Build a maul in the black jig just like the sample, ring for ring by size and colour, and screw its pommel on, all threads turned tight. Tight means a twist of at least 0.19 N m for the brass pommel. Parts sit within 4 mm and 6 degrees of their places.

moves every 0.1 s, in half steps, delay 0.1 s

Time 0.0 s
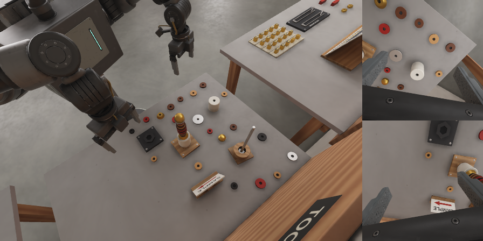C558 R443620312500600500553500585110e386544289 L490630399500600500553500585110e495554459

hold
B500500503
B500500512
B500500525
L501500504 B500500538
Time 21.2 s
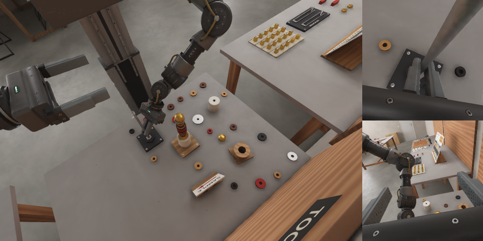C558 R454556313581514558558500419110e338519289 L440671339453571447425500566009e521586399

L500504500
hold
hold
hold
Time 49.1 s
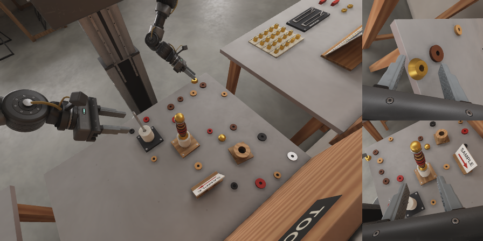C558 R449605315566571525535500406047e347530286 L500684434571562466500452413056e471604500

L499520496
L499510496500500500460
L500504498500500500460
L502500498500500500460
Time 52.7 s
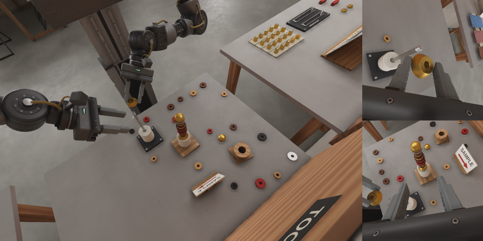C558 R449605315566571525535500406047e347530286 L441626349473562426413452492037e502613448

L500500500
hold
L500502502
hold
hold
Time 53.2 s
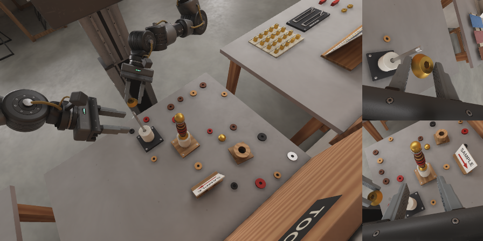C558 R449605315566571525535500406047e347530286 L441626349473562426413452491037e502613448

hold
L503498486
L504500470
L504502460
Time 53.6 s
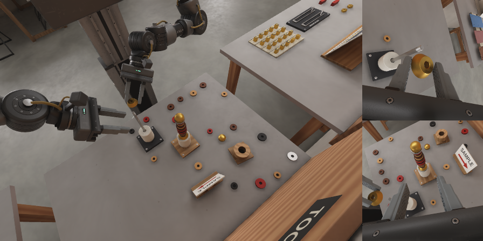C558 R449605315566571525535500406047e347530286 L441626348473562426413452491037e503613447

L503504462
L503502472
L501504484
L501508496
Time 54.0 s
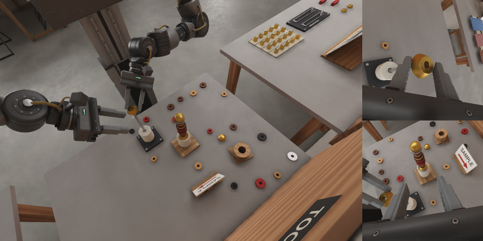C558 R449605315566571525535500406047e347530286 L442627341473562426413452491037e503612440

L500510500
L502512502
L500510500
L500508500
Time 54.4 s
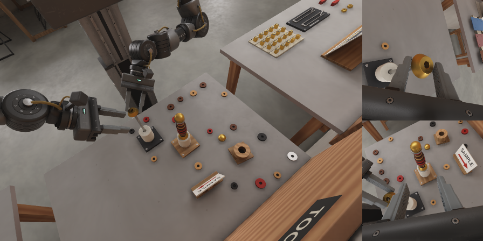C558 R449605315566571525535500406047e347530286 L442629340473562426413452491037e503612440

hold
hold
hold
L500506502
L500516500
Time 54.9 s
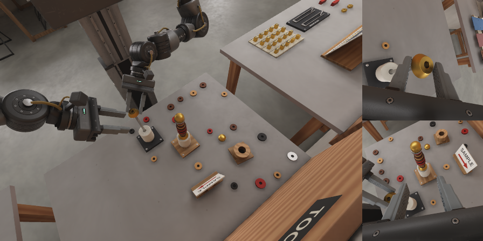C558 R449605315566571525535500406047e347530286 L442630340473562426413452491037e503612441

L500540500
L502562500
L502586502
L500598502
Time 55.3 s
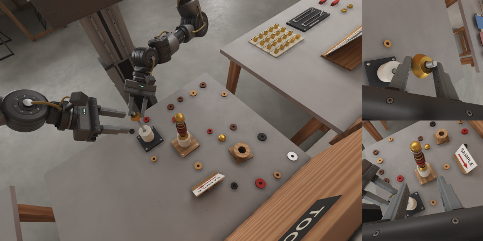C558 R449605315566571525535500406047e347530286 L442638340473562426413452491037e503612442

L500594502
L500578500
L500552502
L500528502500500500517
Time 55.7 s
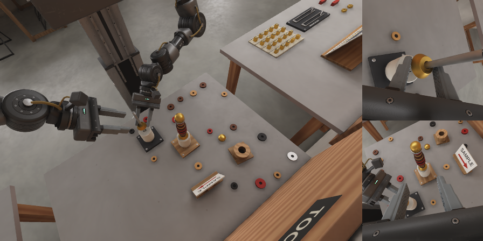C558 R449605315566571525535500406047e347530286 L442657340473562426413452491037e500613444

hold
hold
hold
hold
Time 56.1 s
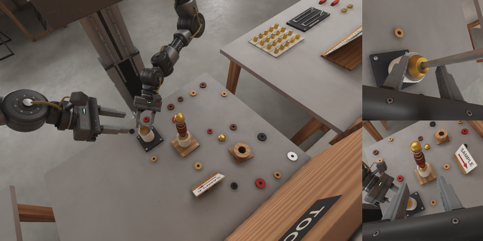C558 R449605315566571525535500406047e347530286 L442660340473562426413452492053e499614444

hold
L502500500
L504492509
L510480522
L521462541500500498500
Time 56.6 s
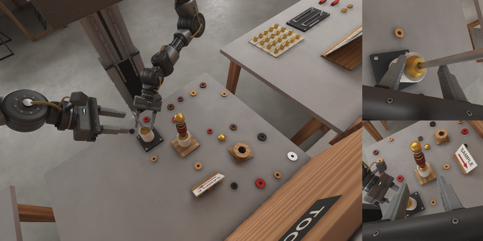C558 R449605315566571525535500406047e347530286 L442660340473562426413452492054e500613445

L535446553501502496500
L562430546501504492500
L588418529500506490493
L604414512501506486500
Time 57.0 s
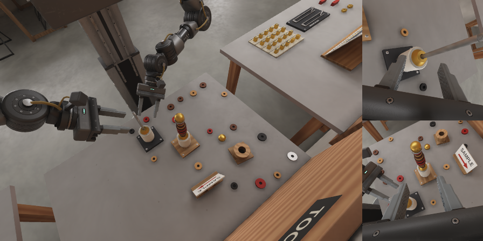C558 R449605315566571525535500407047e347530286 L449649350474563427411454492054e509611453

L609418502501506484500
L611420495501508482500
L614420491501508482500
L614422487502508480500
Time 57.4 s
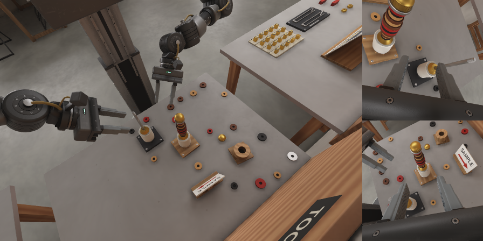C558 R449605315566571525535500406047e347530286 L471632352478566428407464496047e532598451

L615426485502510480500
L617426484502510480500
L617426484500508480500
L617426482499508482500
